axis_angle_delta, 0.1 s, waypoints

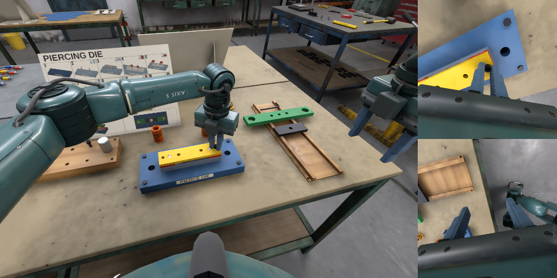R 388 -331 213, -1 -1 -100, -97 -26 1, 68. L 517 -21 78, 0 0 -100, -39 -92 0, 12. Base. Head 0 43. Camera 112 0 482, 73 0 -68, 0 -100 0

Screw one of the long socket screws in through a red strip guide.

right position: 0.0 0.0 0.0; rotation: 0.69 -0.14 -0.71 0.8
left position: 0.0 -0.1 -0.2; rotation: -0.26 -0.13 0.96 0.2; gripper: 3.0
base: 0.0 0.0 0.0
head: 0.4 0.0
